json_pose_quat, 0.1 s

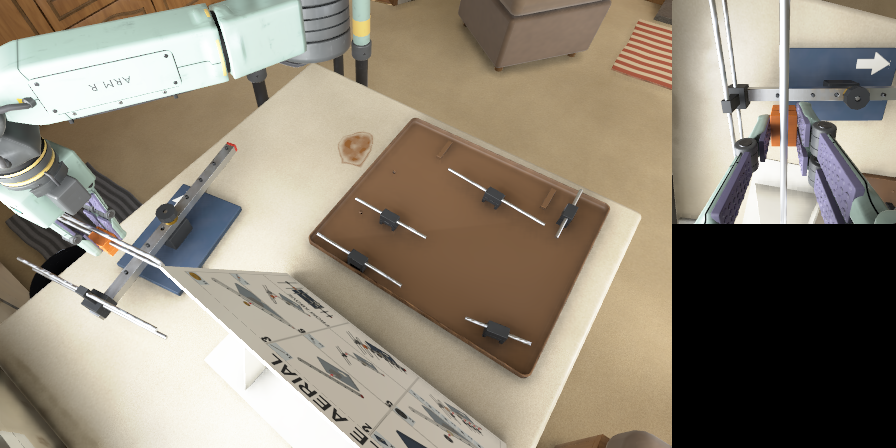R 654 -416 174, 0 1 -100, -75 66 1, 23. Base. Camera 1043 -150 671, -53 10 -84, 26 97 -4
{"arm": {"position": [0.654, -0.416, 0.174], "rotation": [0.000, -0.414, 0.910, 0.003], "gripper": 0.023}, "base": [0.000, 0.000, 0.000]}

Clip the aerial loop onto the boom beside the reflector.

{"arm": {"position": [0.657, -0.425, 0.137], "rotation": [0.003, -0.416, 0.909, 0.001], "gripper": 0.012}}
